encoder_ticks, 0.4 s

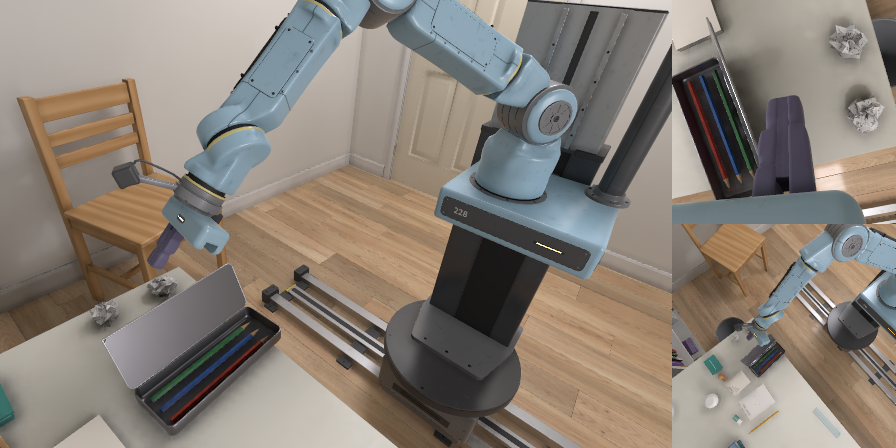R joints 40 59 26 81 -58 7 -154, 736 -270 134, 66 -8 -75, -12 -99 0, 0. Torso joints 522. Camera 906 155 467, -68 -50 -54, -64 77 8
2498,2716,2342,2975,1389,2125,301,0,522

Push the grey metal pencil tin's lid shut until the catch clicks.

2406,2744,2211,2974,1430,2020,389,0,522
